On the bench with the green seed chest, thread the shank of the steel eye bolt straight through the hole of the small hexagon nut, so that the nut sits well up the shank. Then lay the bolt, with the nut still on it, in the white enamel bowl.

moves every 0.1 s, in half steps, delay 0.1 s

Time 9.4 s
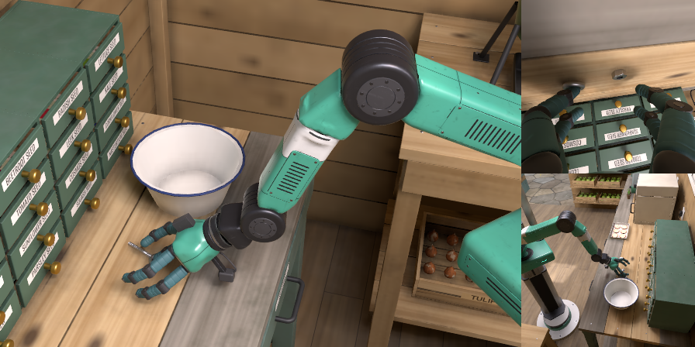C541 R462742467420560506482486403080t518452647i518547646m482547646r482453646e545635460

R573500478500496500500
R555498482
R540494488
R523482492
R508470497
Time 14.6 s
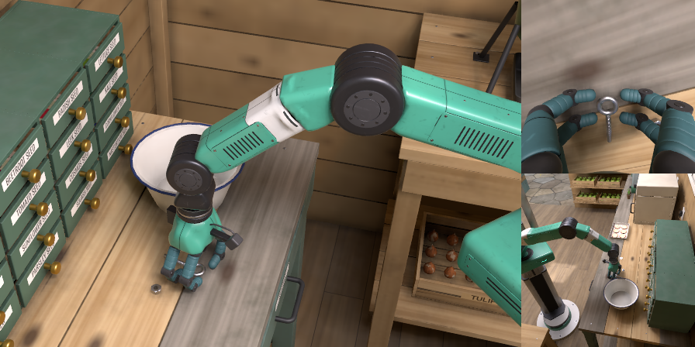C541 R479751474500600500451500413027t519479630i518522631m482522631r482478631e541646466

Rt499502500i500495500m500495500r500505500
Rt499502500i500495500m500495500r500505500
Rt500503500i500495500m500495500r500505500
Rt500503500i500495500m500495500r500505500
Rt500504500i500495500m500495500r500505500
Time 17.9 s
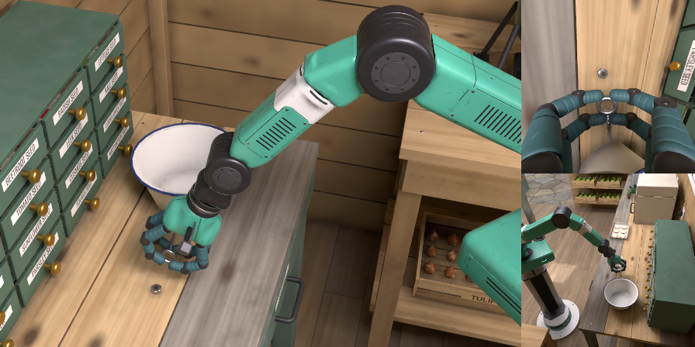C541 R464737470451587504417452527007t518487630i518510631m482509630r482490630e548628462

R480488492470546523500
R483490493473536520500
R482490492473534520500
R480488490465540526500
R475486490455550529500
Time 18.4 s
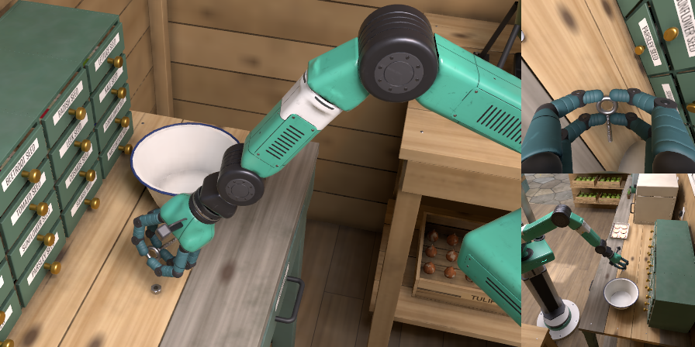C541 R459734468436577505445450567007t518487630i518510631m482509630r482490630e548628461

R470486487444554533500
R469486486439554537500
R472490487436550536500
R474492488439544532500
R480494490452532526500
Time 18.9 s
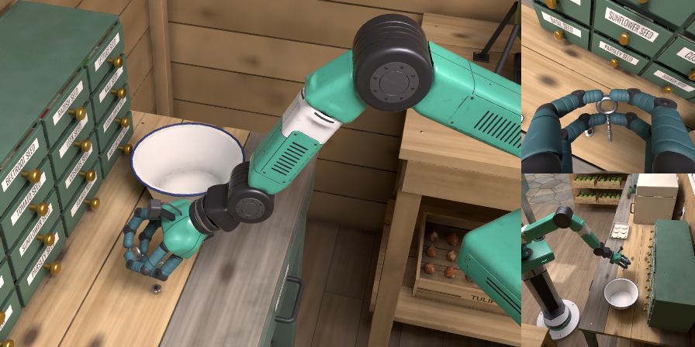C541 R451730465419558504493483598007t518487630i518510631m482509630r482490630e546632459

R487496492466520519500
R492498496482510509500
R497500499
hold
hold
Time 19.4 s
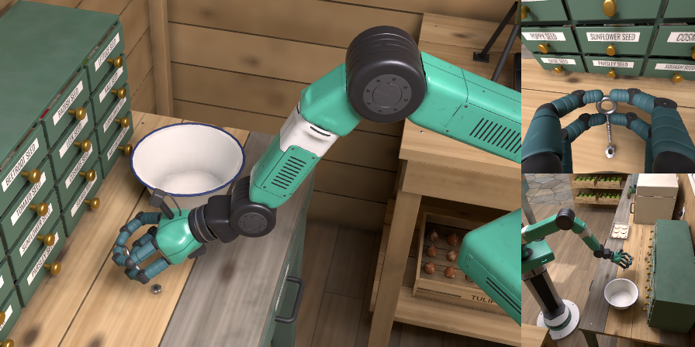C541 R449729463414550504507504600007t518487630i518510631m482509630r482490630e545635459

hold
R504502499
R506506500
R508508499
R508510499t500503498i500495496m500497499
R510510498
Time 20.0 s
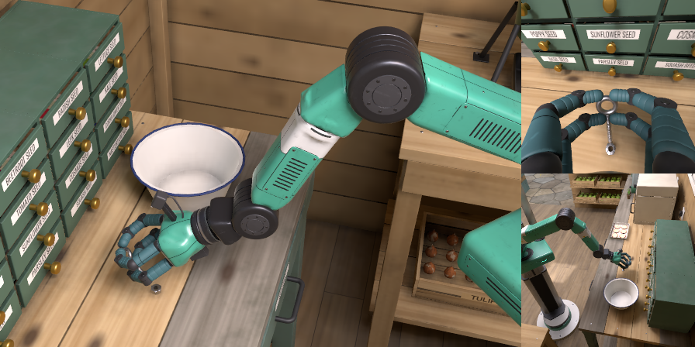C541 R450730463414550504506504600007t518487630i518510630m482509630r482490630e545635459

R510508498
R508508499499500498500
R508508499
R506508500
R506508498
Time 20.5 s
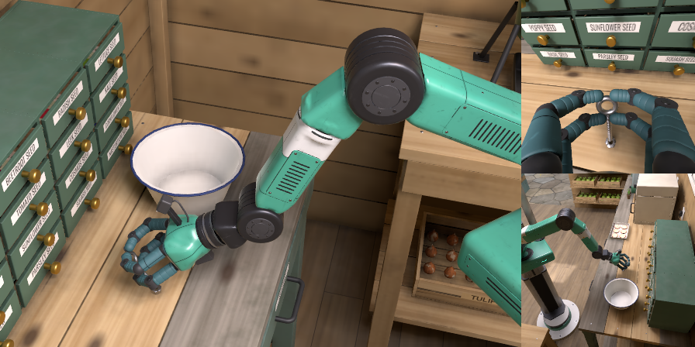C541 R452732463414551504507504600007t518487630i518510630m482509630r482490630e544635459

R504508499
R502508499502500499500
R500506500
R500504500
R500504500
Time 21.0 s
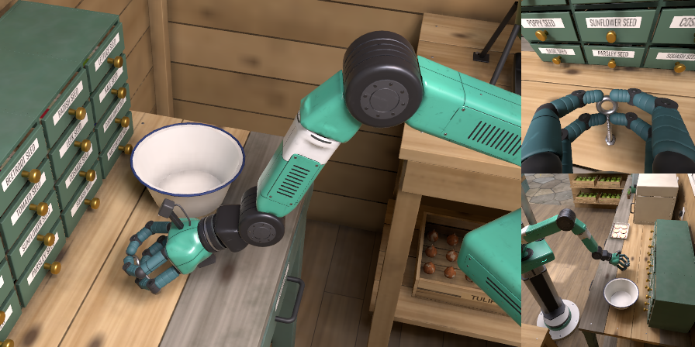C541 R453734463414551504507503600007t518487630i518510630m482509630r482490630e544636458

R501504502
hold
hold
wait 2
R496500499
R494498500499500503500
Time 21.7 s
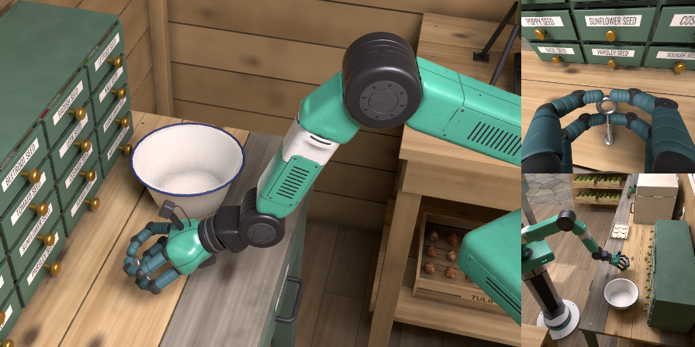C541 R453735463414551504507503600007t518487630i518510630m482509630r482490630e544637458

R498498501500500513500
R504496501501500521500
R511498500501500527500
R498500501501500496500
Rt500502499i500495498
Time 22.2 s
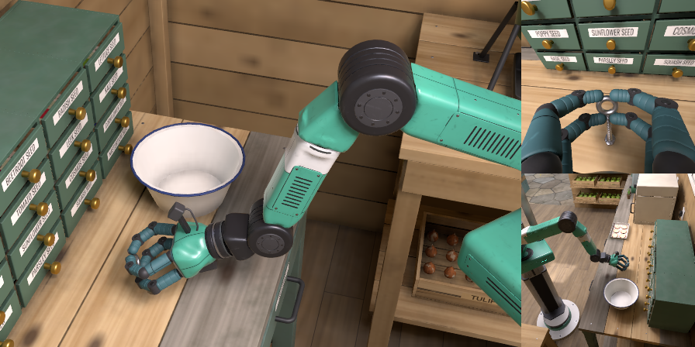C541 R453734463409542504506503600007t518487630i518510630m482509630r482490630e543640459

hold
hold
hold
hold
R500500500499500503500
R502498499499500509500
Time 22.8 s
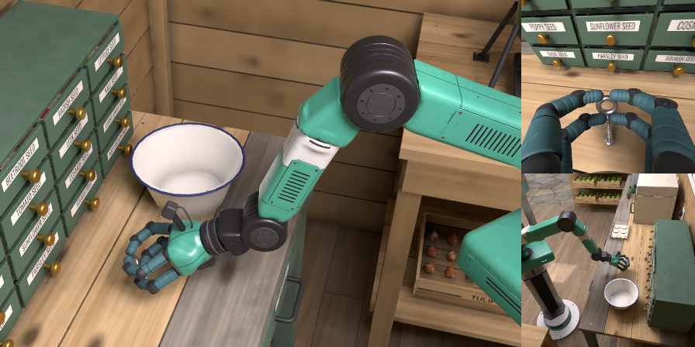C541 R452734463412547504506503600007t518487630i518510630m482509630r482490630e543638459

R506498500501500515500
R511496500502500523500
R513498500501500527500
R513500500501500527500
R511498500501500527500
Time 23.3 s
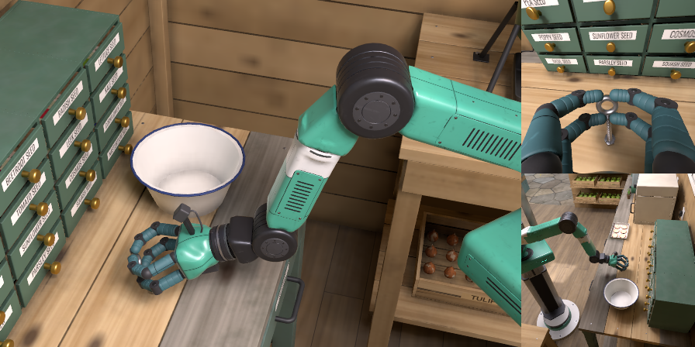C541 R454733463405532504506504600007t518487630i518510630m482509630r482490630e541644459

R513500500501500527500
R513502500501500527500
R508504499502500523500
R506504500502500516500
hold
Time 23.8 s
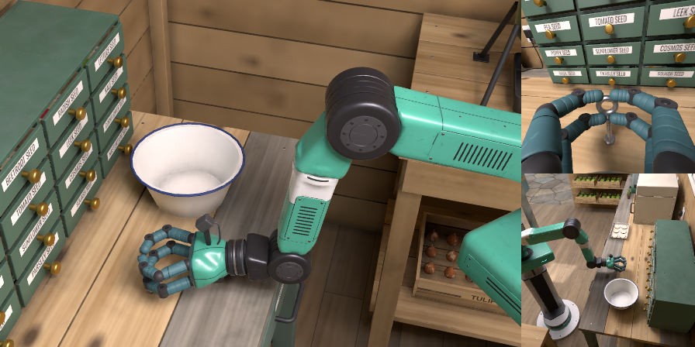C541 R456733463401511505505504600007t518487630i518510630m482509630r482490630e539653459

R502502499499500504500
R500504500
hold
hold
hold
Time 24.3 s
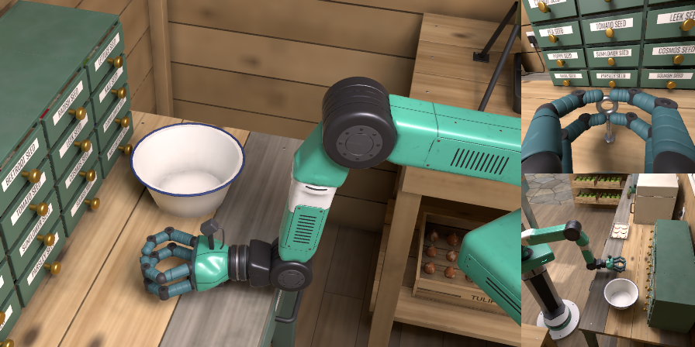C541 R457733463400508505505504600007t518487630i518510630m482509630r482490630e538655459

R498500501501500496500
R496500499500500489500
R492500501500500481500
R489500500499500475500
R487500500497500469500
R487500500497500467500
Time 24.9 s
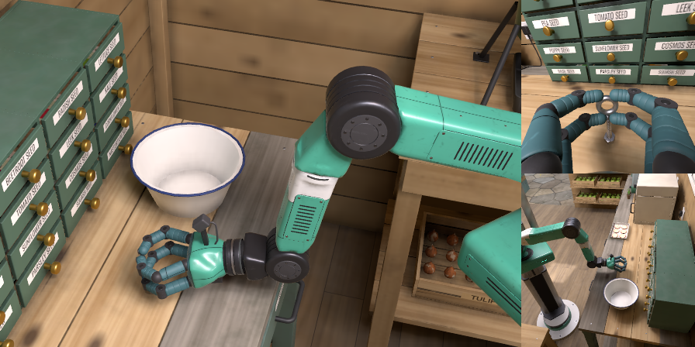C541 R455734463402519505505503600007t518487630i518510630m482509630r482490631e540649459

R487502500499500467500
R488504502499500467500
R487504500499500467500
R490506502498500465500
R492508501498500465500
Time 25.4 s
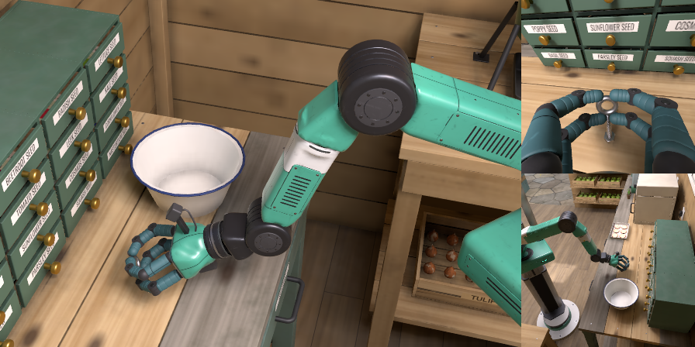C541 R452735463413548504506503600007t518487630i518510630m482509630r482490631e543638459

R494508500499500467500
R494510500499500467500
R494512500499500467500
R496512499498500465500r500506497
R498514501498500465500
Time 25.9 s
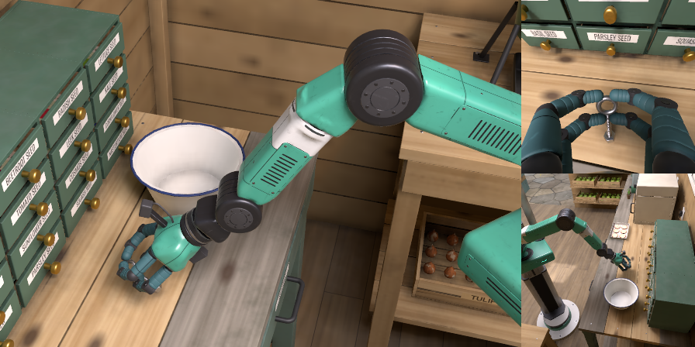C541 R451738463428569503507503600007t518487630i518510630m482509630r482490631e544636459

R498514501498500465500
R500516500498500465500
R502518499498500465500
R506518500498500465500
R508520499498500465500
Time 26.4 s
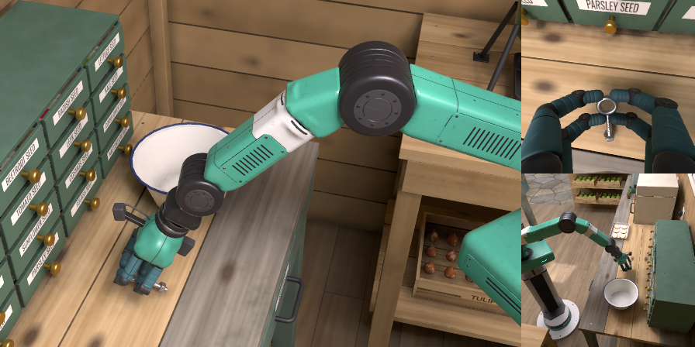C541 R451742463452587502508502600007t518487630i518510630m482509630r482490631e542641459

R513520500498500465500
R519522500499500467500
R527522499499500467500
R537520497499500467500
R542516498497500469500
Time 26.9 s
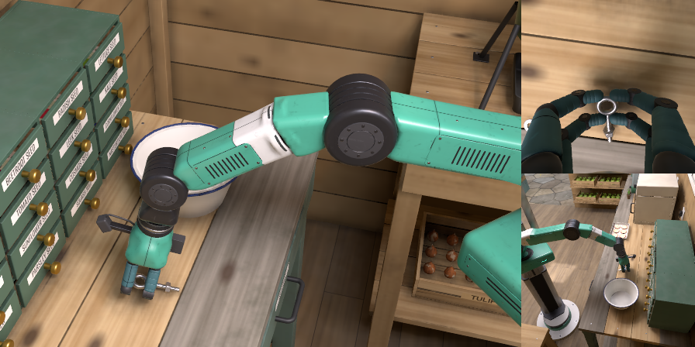C541 R457748463482598501508501600007t518487630i518510630m482509630r482490630e538658459

R537512497498500477500
R525506499499500485500
R515504499
hold
hold
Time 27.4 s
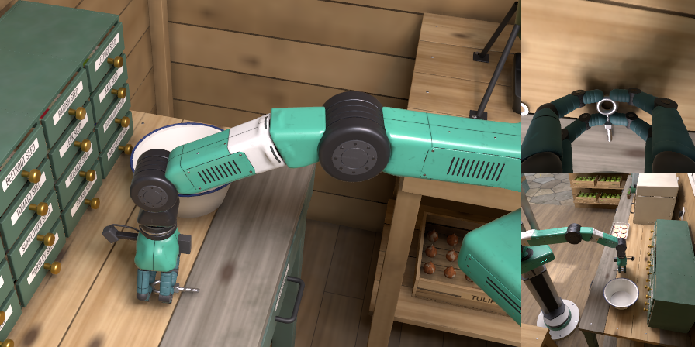C541 R464750462496600500508500600007t518487630i518510630m482509630r482490630e537661459

hold
R501498502502498499500
R504494505503492497500
R509482514508482493500
R515468524511470490500
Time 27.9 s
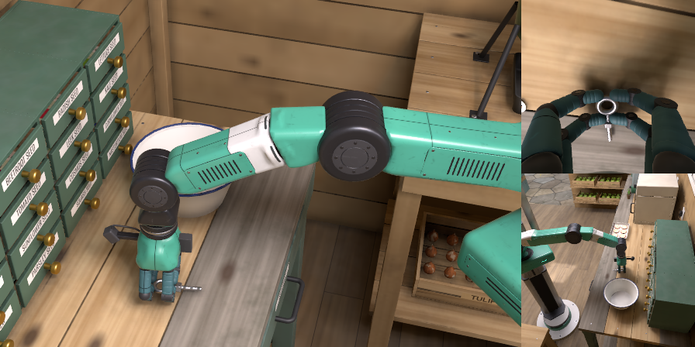C541 R465749463498600501505499600007t518487630i518510630m482509630r482490631e537661459

R522450539517454483500
R530438553520440478500
R531432563519434476500
R531434568515434476500
R525436574511438477500
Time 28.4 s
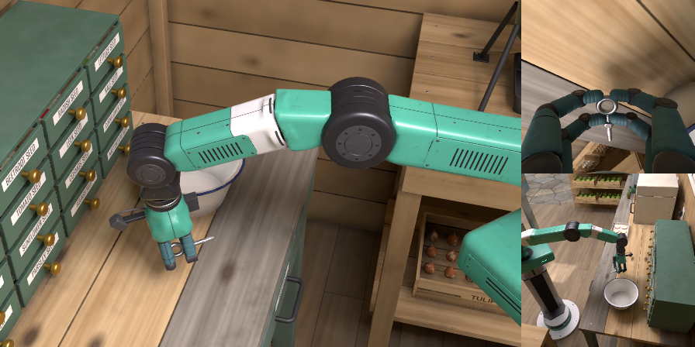C541 R472734477510598519455488588007t518487630i518510630m482509630r482490631e539654460

R517442577506442481500
R512448585502446487500
R507456591499450492500
R501468597499456496500
R497482597497458499500
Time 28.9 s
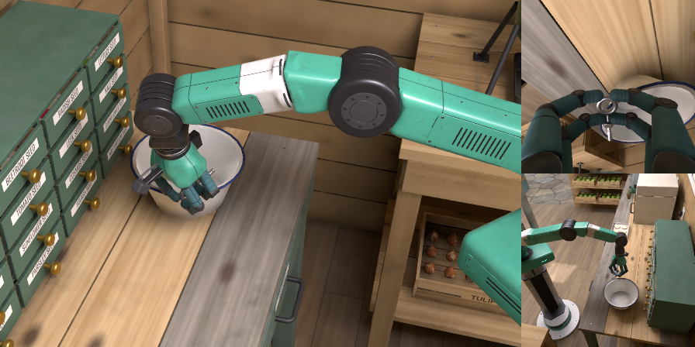C541 R474722498510596526420492560007t518487630i518510630m482509630r482490631e541647470

R492502590497462503500
R492514577494468506500
R494520555494478506500
R495518534495488504500
R496512512
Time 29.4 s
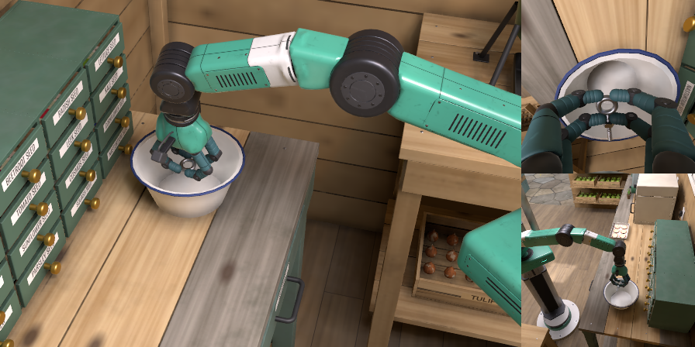C541 R473725515501597522409492540007t518487630i518510630m482509630r482490631e543649480

hold
hold
hold
hold
R500508506499496503500t500501500i501494497m501496498r501506496
R498518513495494504500
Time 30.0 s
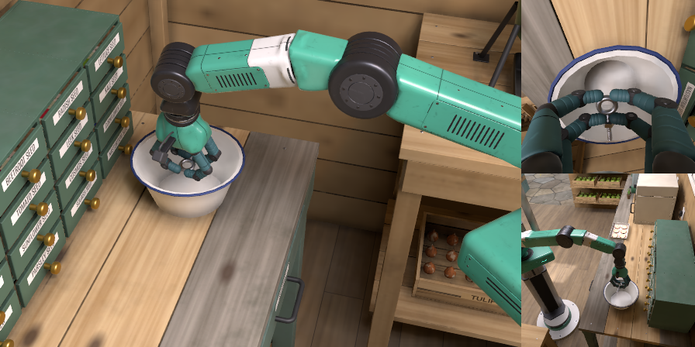C541 R472725516500598522408492539007t518487630i518510630m482509630r482490631e543650481

R498536524492490507500
R496554531488488509500
R496564529489486510500
R496566525489488510500
R497558516493490509500
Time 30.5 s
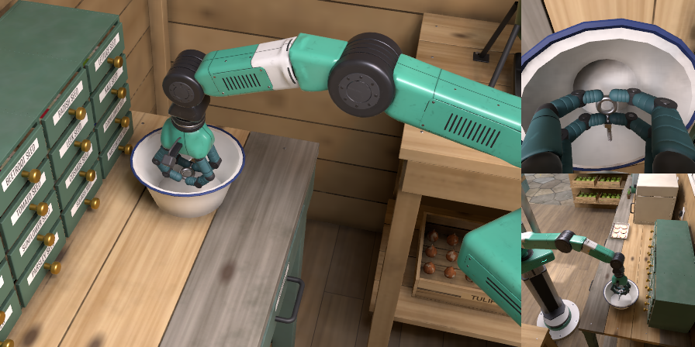C541 R471738522491599513406488530007t518487630i518510630m482509630r482490631e544655488

R498550511494492506500
R496540508494494506500
R498532507495496504500
R499520504497498503500
R499510503499498503500
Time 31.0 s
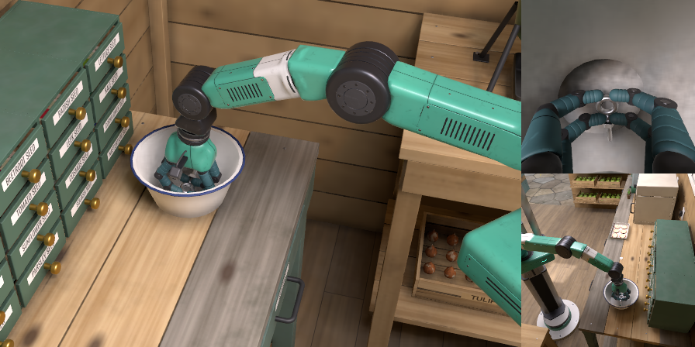C541 R470748524487599508405485527007t518487630i518510630m482509630r482490631e545660491

hold
R500502500
hold
hold
hold
Ri500497499m500498500r500503498
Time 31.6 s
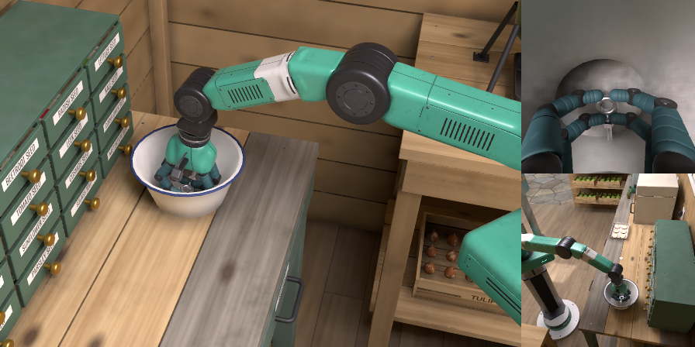C541 R470749524486599508405484526007t518487630i518510630m482509630r482490631e545660491

Rt500501500i500499500m500499500r500501500
Rt500498500i500502500m500502500r500498500
Rt500495500i500504500m500505500r500496500
Rt500491501i500510499m500511499r500491499
Rt500495500i500510499m500509500r500491499
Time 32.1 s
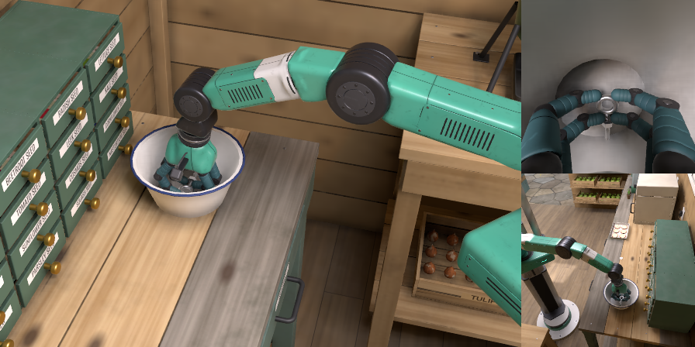C541 R470749524486599508405484526017t518482631i518514631m482514630r482485631e545660491

Rt500499500i500506500r500495500
Ri500501500
R500498500
R500496500
R504484499
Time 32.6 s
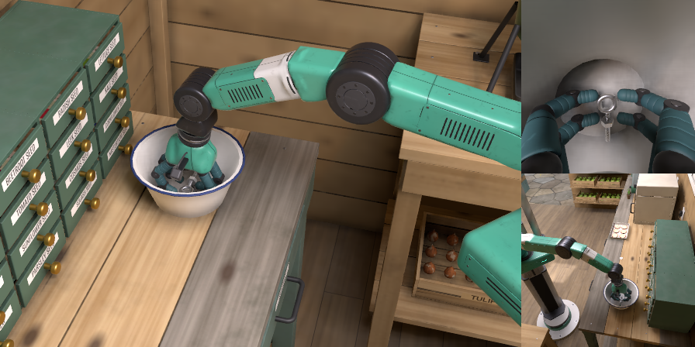C541 R470748524486599508405484526023t518481631i518520630m482520630r482480631e545660491

R508470497
R511446496498500501500
R517420494499500503500
R523398492
R528388488501500502500
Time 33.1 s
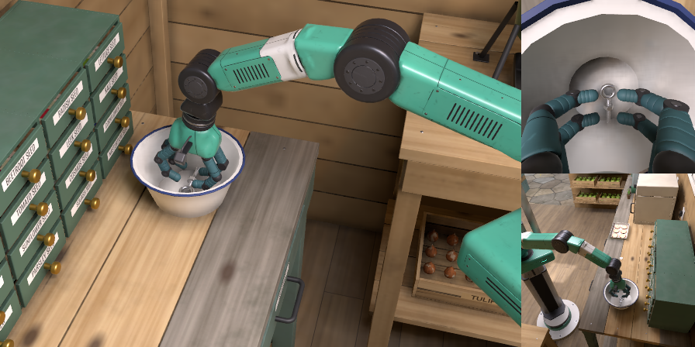C541 R473733523485599507405483526023t518481631i518519630m482520630r482480631e548644490

R529390487
R528396488501500502500
R522414490503500501500
R517440494
R509468497
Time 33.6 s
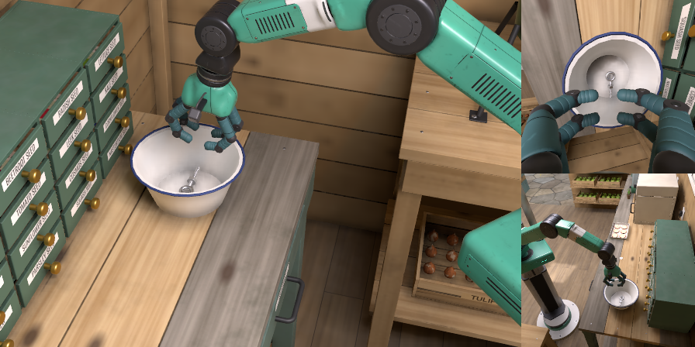C541 R479711520483598509405481526023t518481631i518519630m482520630r482480631e555626487

hold
R500498500
hold
hold
hold
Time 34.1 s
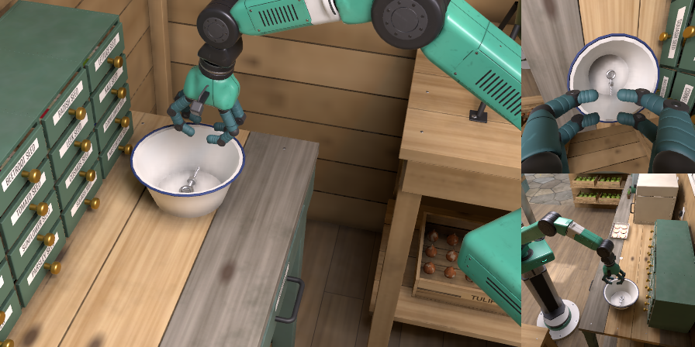C541 R480709520483598509405482526023t518481631i518519630m482520630r482480631e557624486

hold
hold
hold
hold
hold
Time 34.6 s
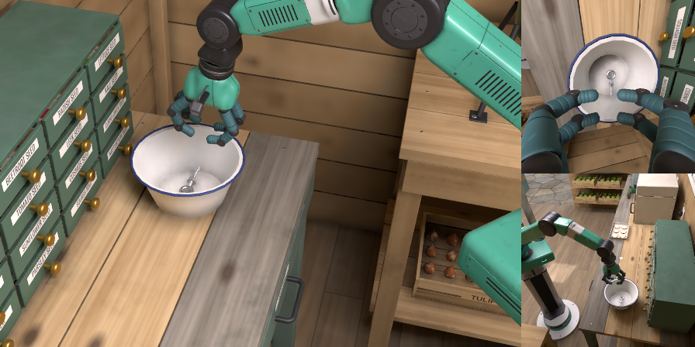C541 R480709520483598509405482526023t518481631i518519630m482520630r482480631e557624486

done
